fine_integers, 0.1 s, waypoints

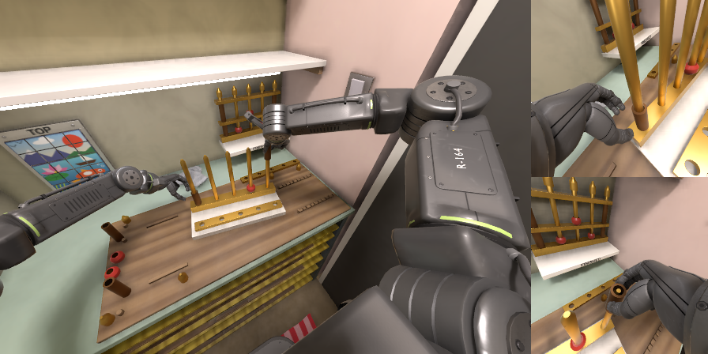R 592 -291 253, 38 21 -90, 48 -88 0, 19, tips 13 23 105, 20 54 105, 6 55 106, -8 36 47, -18 35 43. L 652 15 118, -19 -37 -91, -87 50 -2, 33, tips 13 -16 104, 20 -62 105, 6 -62 105, -8 -34 55, -18 -33 50. Base. Camera 129 -40 592, 66 -34 -67, -46 -89 0
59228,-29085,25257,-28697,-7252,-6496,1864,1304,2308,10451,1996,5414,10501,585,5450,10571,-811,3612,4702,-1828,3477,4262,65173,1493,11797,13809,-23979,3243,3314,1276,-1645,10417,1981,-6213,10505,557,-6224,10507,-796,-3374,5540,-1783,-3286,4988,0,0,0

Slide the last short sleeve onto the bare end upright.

59243,-28979,17280,-28624,-7249,-6681,417,1379,3602,10076,1942,4898,10321,528,4580,10251,-816,3625,4679,-1768,3348,4378,65165,1460,11758,13744,-23847,3264,3279,1294,-1712,10418,1979,-6180,10500,553,-6231,10503,-795,-3371,5485,-1740,-3297,5009,21,29,3
